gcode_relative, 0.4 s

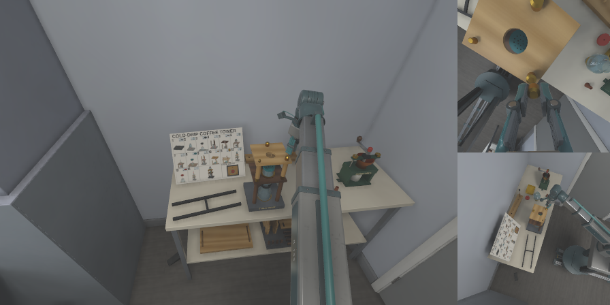R 677 -179 381, 8 6 -99, 59 -81 0, 18. Camera 40 160 921, 76 -9 -64, -11 -99 0

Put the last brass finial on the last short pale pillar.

G91 G1 X1.6 Y87.4 Z-3.3 A-0.1 B0.2 C-10.7 S9.0
